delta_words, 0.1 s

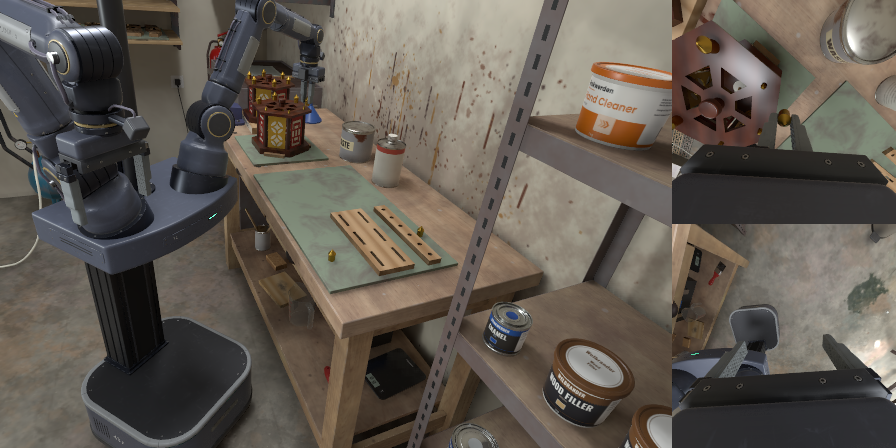R -322 359 614, 0 100 0, -46 0 -89, 110. L -65 438 1610, 0 100 -1, 86 -1 -52, 18. Base. Camera 1546, 5 51 86, 100 -10 0

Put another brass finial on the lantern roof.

L left 9 up 2 away 39 ccw 2 close 18 B500500500
